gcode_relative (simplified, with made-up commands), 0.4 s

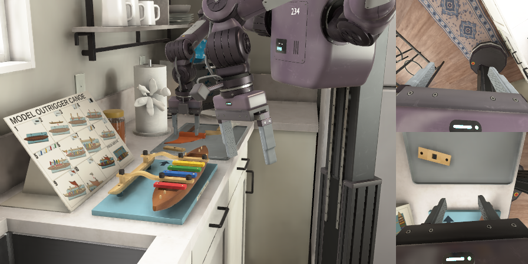R 323 -343 105, -5 -10 -99, -87 49 0, 64. L 426 349 233, -18 12 -98, 19 -97 -16, 110. Base. Camera 803 1086 487, -33 -91 -25, -94 34 0

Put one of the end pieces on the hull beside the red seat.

T1 G91 G1 X-58.3 Y-97.8 Z-7.5 A-2.6 B1.7 C2.7 S63.8
T2 G91 G1 X-0.2 Y-0.7 Z0.3
